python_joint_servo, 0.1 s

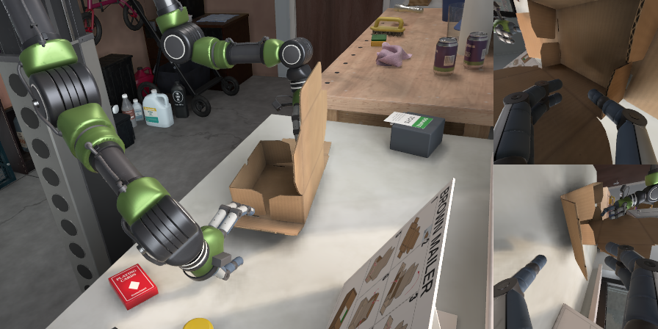R joints 27 26 48 27 -85 -114, 564 -278 78, 13 92 -37, 5 36 93, 88, tips 0 -54 145, 12 52 147, -12 52 147. L joints 0 10 84 8 -82 -80, 579 97 103, 25 -73 -63, 2 66 -75, 38, tips 0 27 145, 12 -28 146, -12 -28 146. Torso joints 735. Base. Camera 882 -860 607, -39 78 -49, 91 40 -8
right.servo_j([0.472, 0.455, 0.836, 0.467, -1.477, -1.994])
right.gripper.move(0.088)
right.move_thumb(0.000, -0.054, 0.145)
right.move_index(0.012, 0.052, 0.147)
right.move_middle(-0.012, 0.052, 0.147)
left.servo_j([-0.009, 0.167, 1.464, 0.142, -1.424, -1.398])
left.gripper.move(0.038)
left.move_thumb(0.000, 0.027, 0.145)
left.move_index(0.012, -0.028, 0.146)
left.move_middle(-0.012, -0.028, 0.146)
torso.move(0.735)
base.move(0.000, 0.000, 0.000)

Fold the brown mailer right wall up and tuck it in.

right.servo_j([0.411, 0.370, 0.936, 0.475, -1.465, -1.932])
right.gripper.move(0.096)
right.move_thumb(0.000, -0.058, 0.145)
right.move_index(0.012, 0.056, 0.147)
right.move_middle(-0.012, 0.056, 0.147)
left.servo_j([0.006, 0.174, 1.408, 0.170, -1.385, -1.425])
left.gripper.move(0.073)
left.move_thumb(0.000, 0.062, 0.145)
torso.move(0.733)
